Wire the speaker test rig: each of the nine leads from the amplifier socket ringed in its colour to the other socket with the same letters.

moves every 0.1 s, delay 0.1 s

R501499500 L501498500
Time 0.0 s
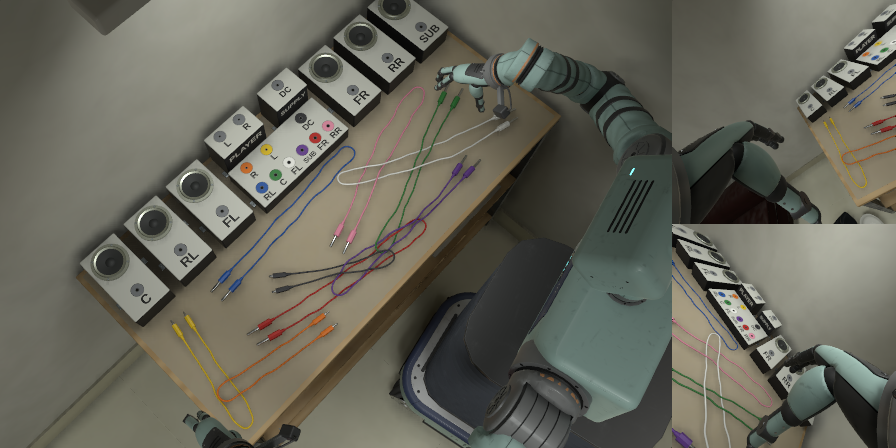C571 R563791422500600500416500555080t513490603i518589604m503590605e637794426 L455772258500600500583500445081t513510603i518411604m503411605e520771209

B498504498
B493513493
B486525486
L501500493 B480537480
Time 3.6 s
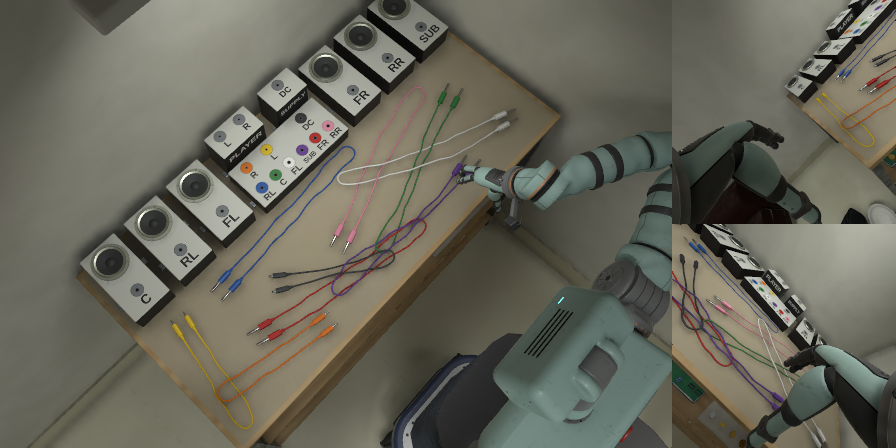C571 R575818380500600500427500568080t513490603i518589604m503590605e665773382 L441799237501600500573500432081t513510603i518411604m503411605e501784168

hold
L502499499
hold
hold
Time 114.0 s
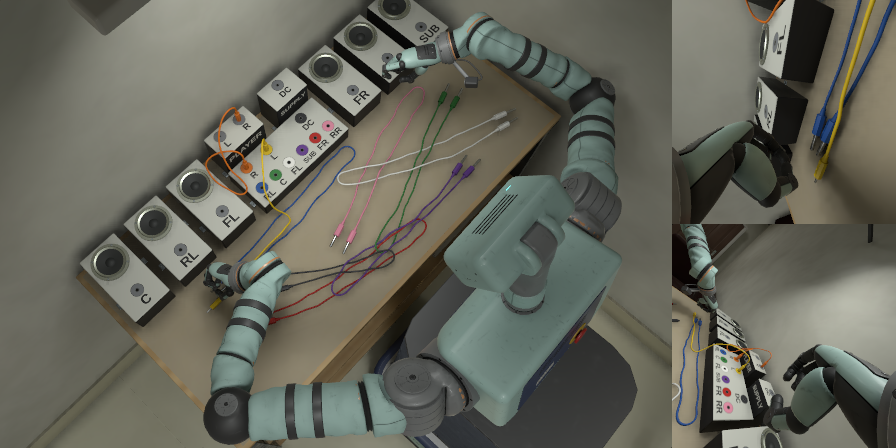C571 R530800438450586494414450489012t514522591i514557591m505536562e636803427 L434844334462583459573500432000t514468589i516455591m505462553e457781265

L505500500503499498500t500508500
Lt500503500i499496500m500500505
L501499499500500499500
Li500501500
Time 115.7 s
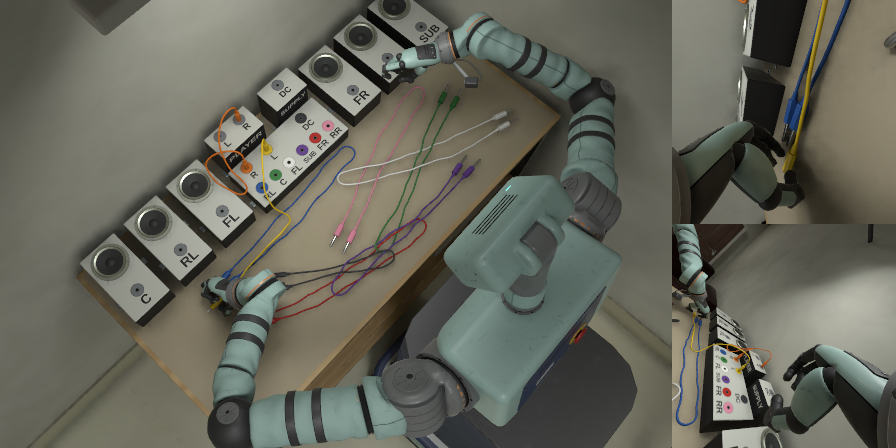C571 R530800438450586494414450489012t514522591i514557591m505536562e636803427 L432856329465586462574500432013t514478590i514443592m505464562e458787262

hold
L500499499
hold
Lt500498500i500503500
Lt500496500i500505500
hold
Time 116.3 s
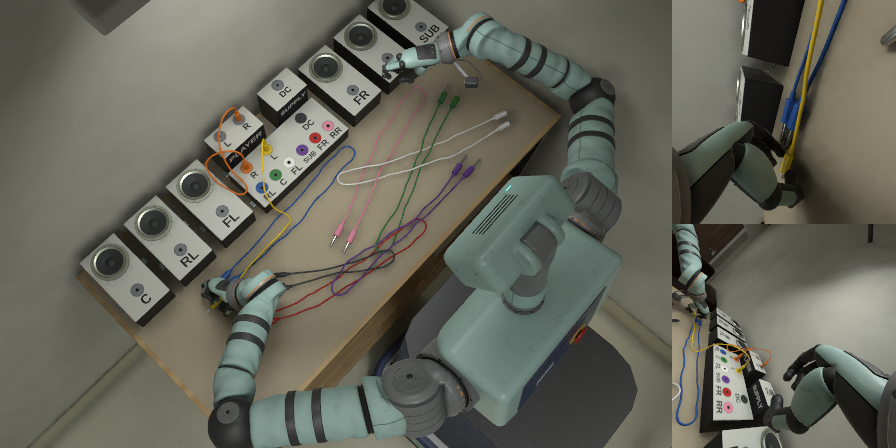C571 R530800438450586494414450489012t514522591i514557591m505536562e636803427 L432857329465586462574500432011t514477590i514444592m505464562e458787262

Li501505500
Lt501498500i501505500
Li501505500
Lt500498500i500505500
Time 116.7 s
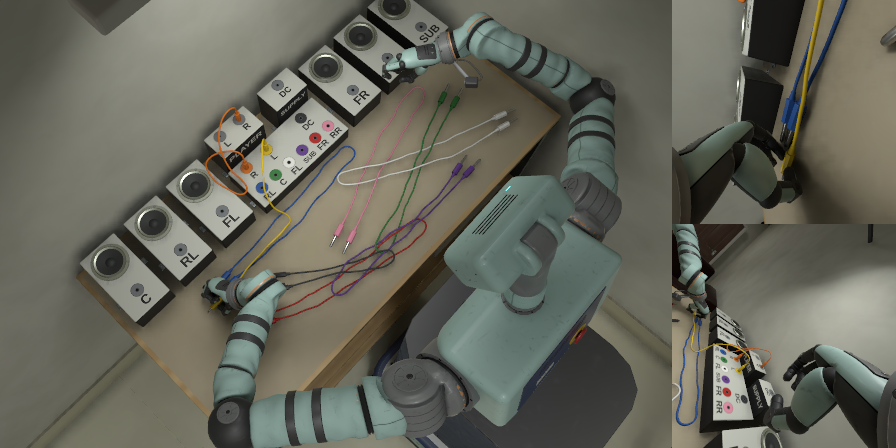C571 R530800438450586494414450489012t514522591i514557591m505536562e636803427 L432857329465586462574500432005t515474590i515450592m505464562e458787262

Lt500497500i501505500
Lt500501500i500501499
Lt501493496i502508494m500500499
Lt502485491i503515489m500500497
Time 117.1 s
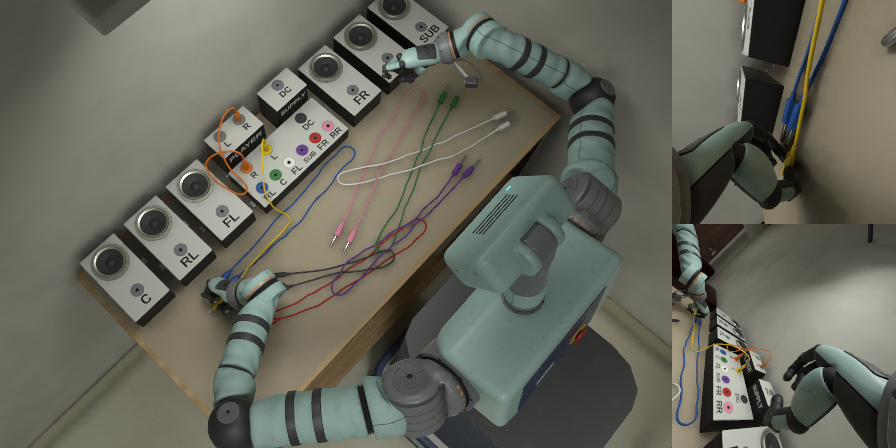C571 R530800438450586494414450489012t514522591i514557591m505536562e636803427 L432857329465586462574500432003t515473591i516452592m505464562e458787262

Lt503479486i504519485
Lm500500497
Lt502481489i503517488m500500497
Lt501485492i502514492
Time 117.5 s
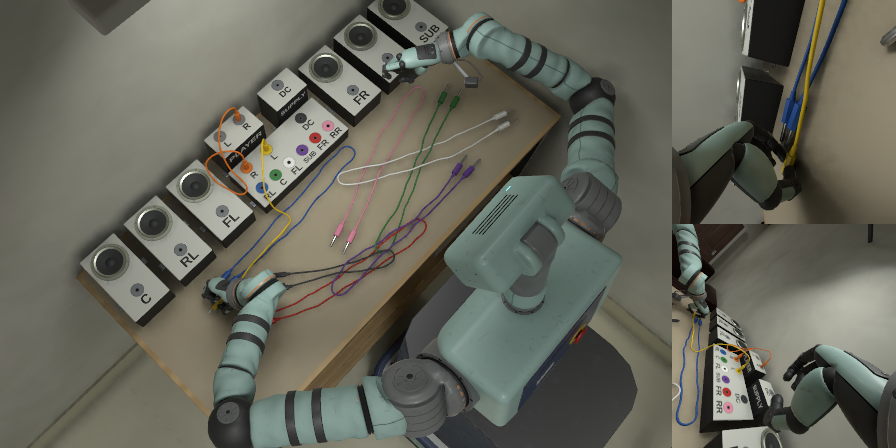C571 R530800438450586494414450489012t514522591i514557591m505536562e636803427 L432857329465586462574500432002t515473591i516453592m505464559e458787262

Lt501489494i502511494m500500497
hold
Lm500500497
L501497499
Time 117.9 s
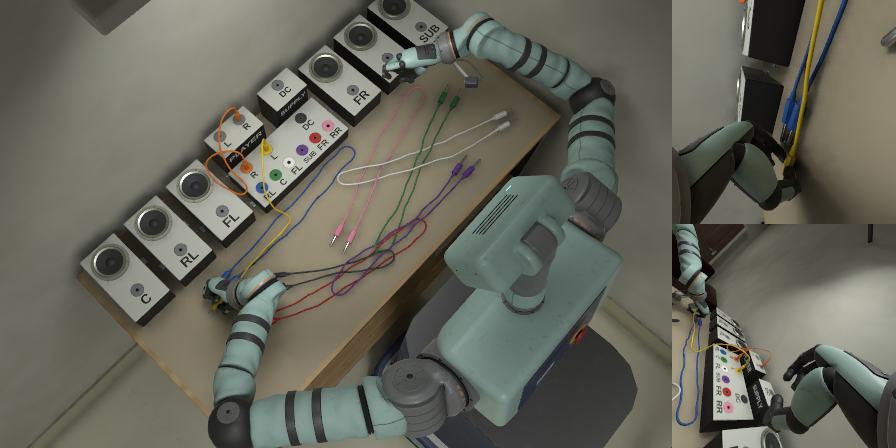C571 R530800438450586494414450489012t514522591i514557591m505536562e636803427 L432857329465586462574500432002t515473591i515453592m505463556e458787262

L501495499
L500490499m500499498
L501485500
L503479503502500498500
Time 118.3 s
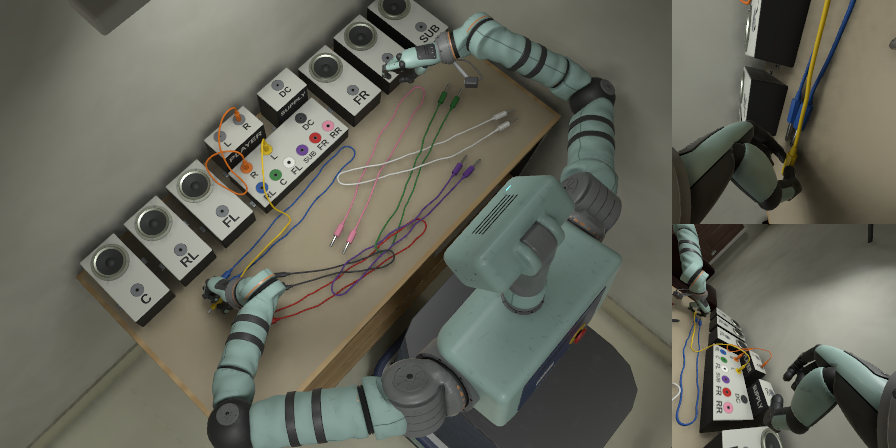C571 R530800438450586494414450489012t514522591i514557591m505536562e636803427 L432854329465586462574500432003t515473591i515453592m505463554e458786261

L504475506504499496500
L506473510507496494500
L509472514509495492500e499486504
L511472517511495491500e499486504
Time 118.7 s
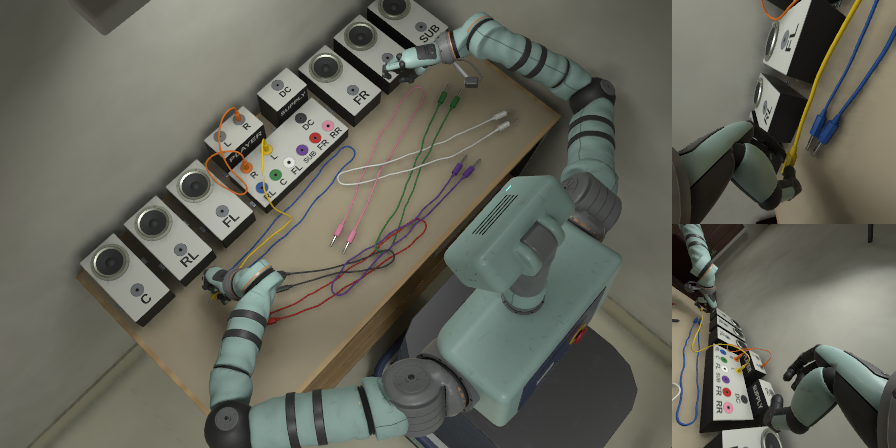C571 R530800438450586494414450489012t514522591i514557591m505536562e636803427 L434844333472591468576500435003t515473591i515453592m505462553e457781260

L512473519513494490500
L512473520514494489500
L512474519514494490500
L512477519514494491500
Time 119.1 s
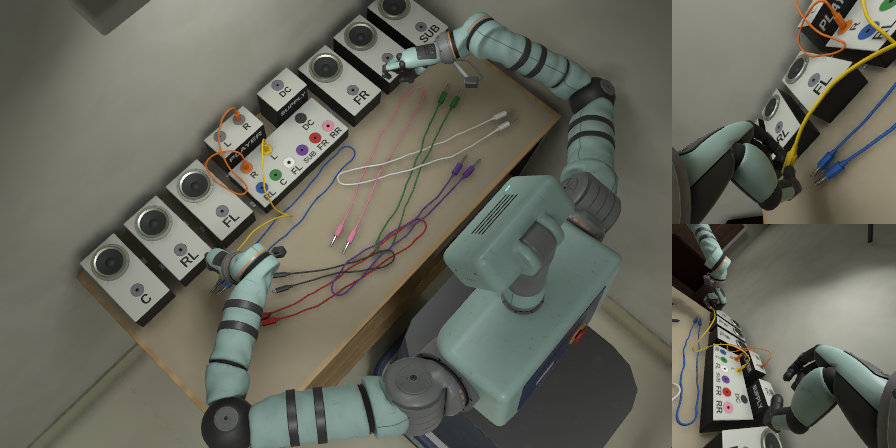C571 R530800438450586494414450489012t514522591i514557591m505536562e636803427 L440833343489598485581500442003t515473591i515453592m505462553e457776261

L512481519514494491500
L512486519514494491500
L512490519515494491500
L512492518515494492500t501488493i502512493
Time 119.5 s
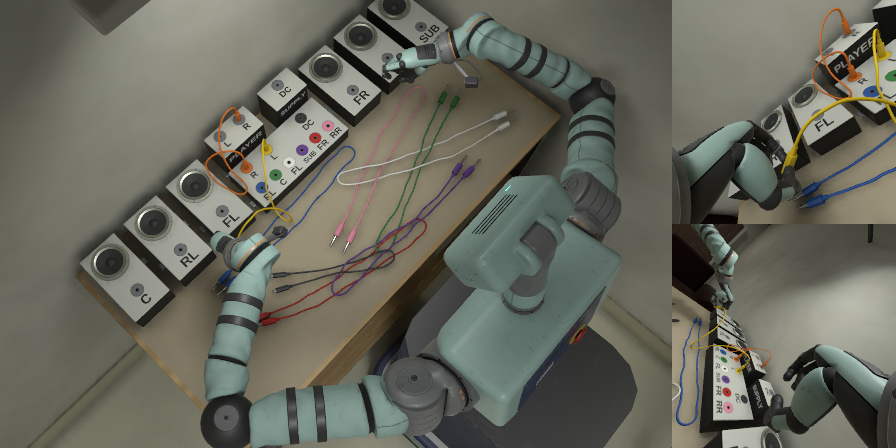C571 R530800438450586494414450489012t514522591i514557591m505536562e636803427 L445826352503600506587500450003t515473591i515453592m505462553e457774263

L513493518515494492500t501486492i503514491
L513493518515494492500i502513492
L513494518516494493500t501488494i501511493
L513494519516494494500t502486492i502514491
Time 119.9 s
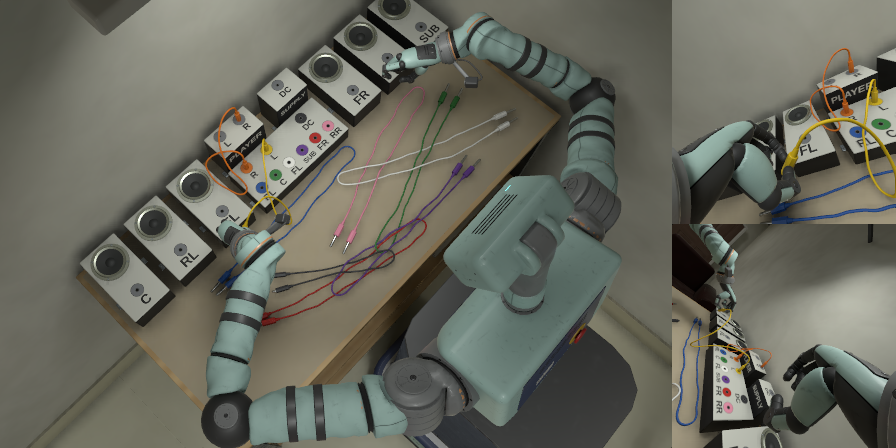C571 R530800438450586494414450489012t514522591i514557591m505536562e636803427 L451823362513595529591500459003t514473590i516453592m505462553e457777264

L513494519516494494500t503484491i503515489
L513494519516494494500t502486492i502514491
L513494518516494494500t503484491i503515489
L513494519516495495500t503482489i504517487e501516510
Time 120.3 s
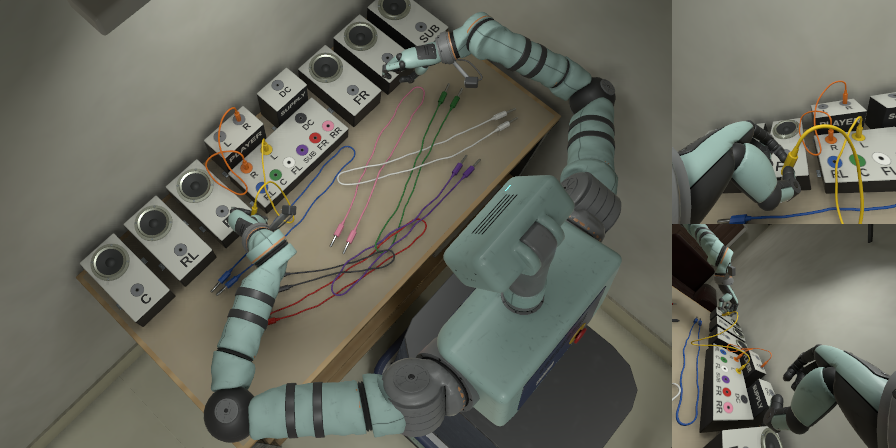C571 R530800438450586494414450489012t514522591i514557591m505536562e636803427 L457821371518583552595500468003t514473591i516453593m505462553e457782266

L511495520516495495500e501516511
L506496521514495496500t503486492i503513491m500499499
L499498523511496497500t502488494i502512493
L491498526509497498500t502489494i502511493
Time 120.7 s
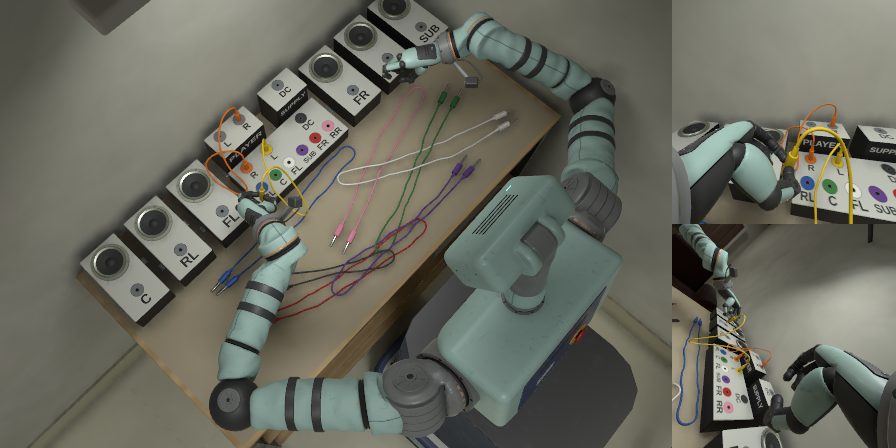C571 R530800438450586494414450489012t514522591i514557591m505536562e636803427 L460819381519569570597500475003t515473591i515453592m505462552e457789271

L485499528507497499500t502488493
L482499528506497500500t502486492i502513491
L481499529505498500500t502484491i501515489m500501501
L480500529505498499500t503482489i502517487e505505526
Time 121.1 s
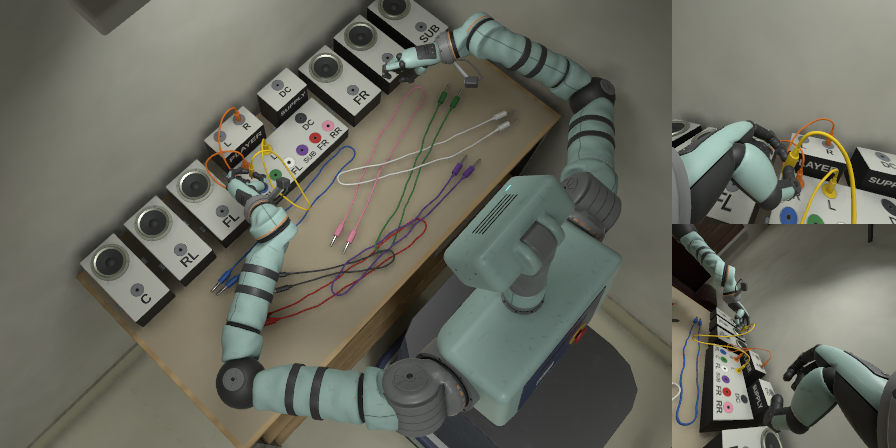C571 R530800438450586494414450489012t514522591i514557591m505536562e636803427 L453819395517561578598500479003t515473590i517453593m505462552e459795280

L480500529505498499500t504480487i504519485e506503527
L480500529505498500500t504478485i505520483e508504528
L480499529506498500500e510504530
L480499529505498500500
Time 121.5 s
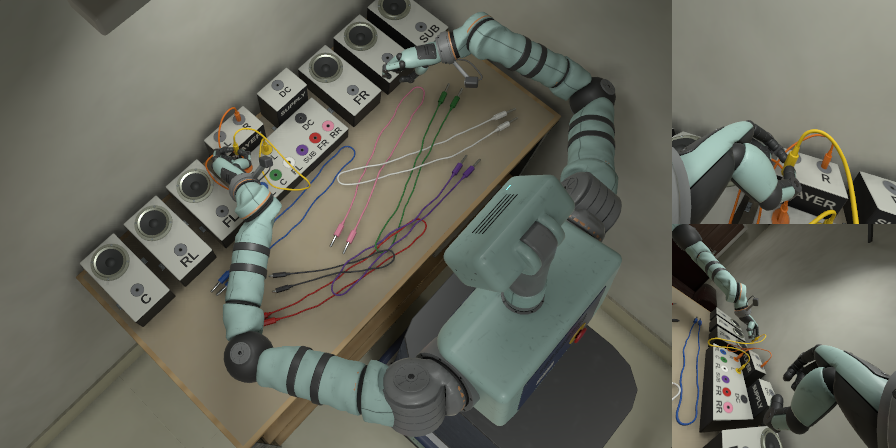C571 R530800438450586494414450489012t514522591i514557591m505536562e636803427 L444819408516554582598500481003t515473591i515453592m505462553e461797292

L481500528505498499500
L483502524505498499500
L486504519504498500500
L491507511
